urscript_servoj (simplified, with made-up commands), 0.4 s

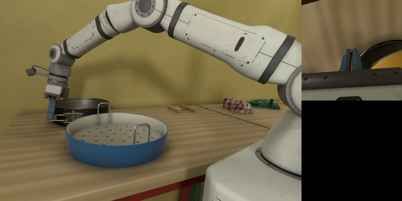R joints -25 60 56 10 56 -50, 724 345 50, 7 20 -98, 94 -34 0, 4. Torso joints 518. Camera -12 479 249, 76 -63 -18, -63 -77 6
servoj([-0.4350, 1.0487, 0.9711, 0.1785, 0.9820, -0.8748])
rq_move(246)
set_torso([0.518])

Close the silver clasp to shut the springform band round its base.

servoj([-0.4348, 1.0488, 0.9708, 0.1775, 0.9808, -0.8686])
rq_move(222)
